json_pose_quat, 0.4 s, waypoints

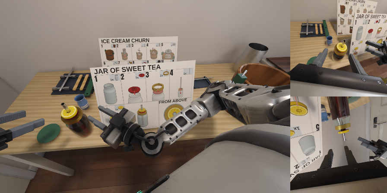R 376 0 194, 85 52 1, -52 85 0, 36. L 424 171 233, 53 -62 -58, -76 -65 0, 67. Base. Head -29 49. Camera 108 -37 536, 57 -32 -76, -48 -88 0
{"right": {"position": [0.376, 0.000, 0.194], "rotation": [0.683, -0.190, 0.678, 0.191], "gripper": 0.036}, "left": {"position": [0.424, 0.171, 0.233], "rotation": [0.193, 0.806, -0.374, 0.417], "gripper": 0.067}, "base": [0.000, 0.000, 0.000], "head": [-0.505, 0.860]}

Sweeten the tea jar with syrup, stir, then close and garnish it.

{"right": {"position": [0.376, -0.001, 0.193]}, "left": {"position": [0.423, 0.190, 0.241], "rotation": [0.194, 0.805, -0.375, 0.417]}}
